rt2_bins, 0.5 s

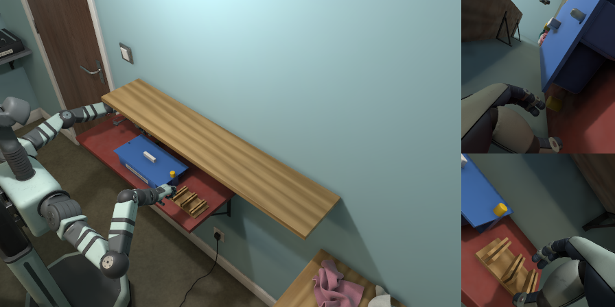R 439 -331 916, 29 2 -96, 96 5 29, 46, tips 12 10 105, 20 69 105, 5 68 105, -8 34 55. L 678 147 841, 23 -35 -91, -10 92 -39, 42, tips 13 -12 104, 20 -67 105, 5 -67 105, -8 -34 56. Base. Camera -100 -1203 2116, 53 50 -69, 70 -72 1

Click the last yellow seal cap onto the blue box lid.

0 128 128 128 128 128 128 109 128 128 128 128 128 128 128 128 128 128 128 128 132 103 125 137 132 128 120 128 128 128 128 128 128 128 128 128 128 128 128 128 128 128
